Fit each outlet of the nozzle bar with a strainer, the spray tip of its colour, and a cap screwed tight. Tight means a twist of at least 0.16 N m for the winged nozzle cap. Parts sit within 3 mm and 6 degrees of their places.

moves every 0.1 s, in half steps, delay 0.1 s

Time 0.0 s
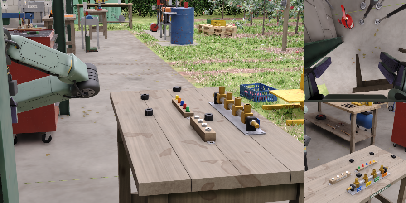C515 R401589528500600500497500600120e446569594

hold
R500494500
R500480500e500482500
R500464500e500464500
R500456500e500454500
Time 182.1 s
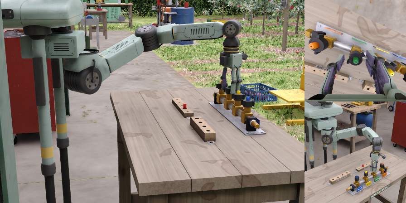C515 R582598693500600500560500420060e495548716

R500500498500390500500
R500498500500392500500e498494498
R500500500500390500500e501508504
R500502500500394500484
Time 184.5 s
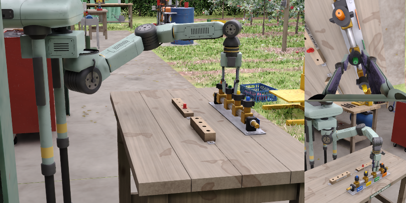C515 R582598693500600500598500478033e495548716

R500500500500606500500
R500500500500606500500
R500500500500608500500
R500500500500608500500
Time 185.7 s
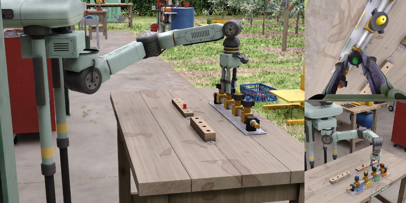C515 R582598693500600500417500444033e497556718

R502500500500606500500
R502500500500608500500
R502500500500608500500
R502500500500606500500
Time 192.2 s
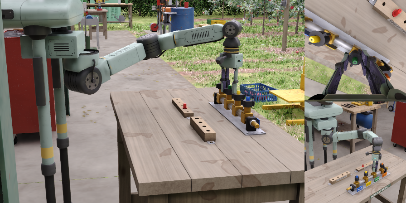C515 R582599693500600500442500582033e498558718

R498500500500582500500
R500500500500560500500
R500500500500536500500
R502500500500516500500
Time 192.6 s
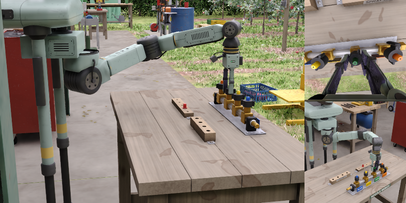C515 R582599693500600500498500600033e498559718

hold
R502500500500502500500
hold
R502500500500502500515
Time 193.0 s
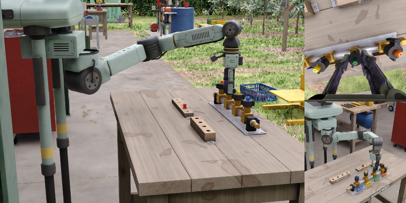C515 R582599693500600500504500600033e498559718

hold
hold
hold
R500496500
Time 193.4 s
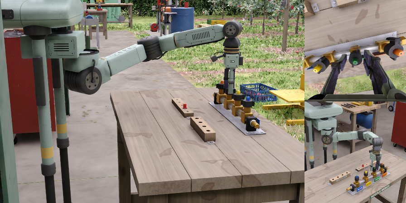C515 R582599692500600500505500600048e498559718

R500482500
R500460500
R500432498
R500412498
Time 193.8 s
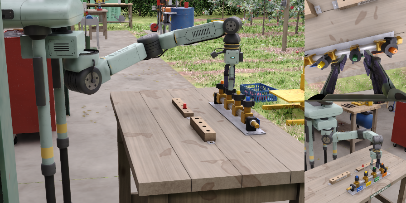C515 R582593693500600500505500600048e498557717

R500404500
R500406500
R500424500
R500452500
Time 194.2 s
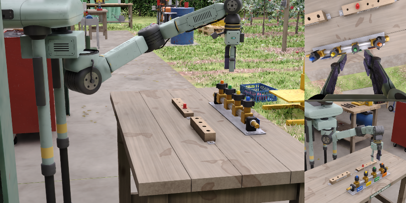C515 R582573692500600500505500600048e500547710

R500476500
R500492500
hold
hold
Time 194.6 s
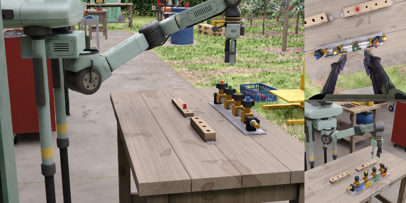C515 R582569692500600500505500600048e501544707

hold
hold
hold
hold
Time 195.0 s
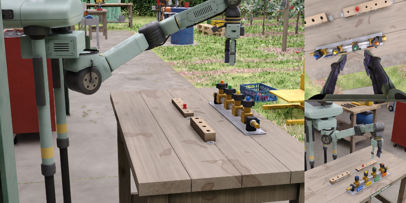C515 R582569692500600500505500600048e501544707

hold
hold
hold
hold
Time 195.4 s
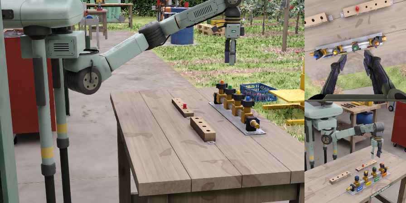C515 R582569692500600500505500600048e501544707

done
